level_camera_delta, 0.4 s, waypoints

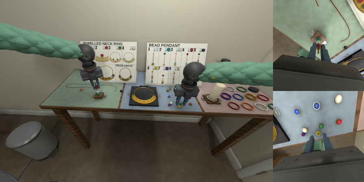R 258 448 406, 0 100 0, 100 0 -7, 30. L -250 401 500, 0 100 0, 89 0 45, 16. Head 7 41. Camera 488, 0 66 75, 100 0 0

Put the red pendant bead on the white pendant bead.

R500500500500500500500 L499517499500500500493
